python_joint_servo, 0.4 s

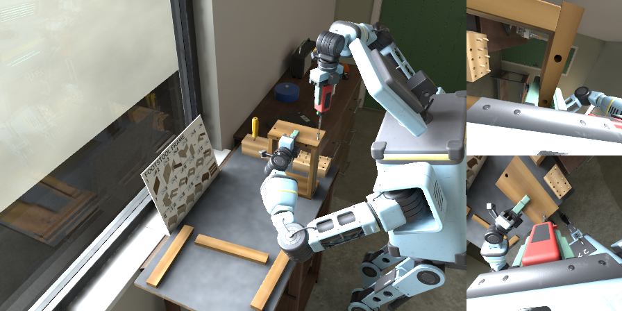R joints 151 20 -92 91 131 -101 104, 376 -55 1304, 1 1 -100, -49 -87 -1, 42. L joints 77 33 -66 102 138 -30 22, 465 -50 1119, 0 -100 0, 0 0 100, 18. Torso joints 472. Base. Camera 70 1221 2078, 37 -69 -62, -90 -44 -4
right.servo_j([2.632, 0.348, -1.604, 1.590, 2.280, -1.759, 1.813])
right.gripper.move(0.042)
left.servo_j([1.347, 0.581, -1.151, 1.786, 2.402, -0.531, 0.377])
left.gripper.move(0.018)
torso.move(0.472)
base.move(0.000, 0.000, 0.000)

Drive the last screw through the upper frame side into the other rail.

right.servo_j([2.611, 0.354, -1.618, 1.621, 2.271, -1.731, 1.832])
right.gripper.move(0.032)
left.servo_j([1.352, 0.582, -1.151, 1.789, 2.401, -0.529, 0.381])
left.gripper.move(0.000)
torso.move(0.471)
